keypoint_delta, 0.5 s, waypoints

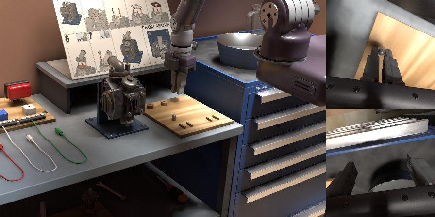R 442 481 1701, 0 100 0, -80 0 -59, 94. L 88 649 1666, 0 100 0, 75 0 -66, 12. Base. Camera 703, 2 40 92, 100 -6 0

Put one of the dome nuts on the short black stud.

R500500499500499501500500501 L442379436491501509506501489 B500500500
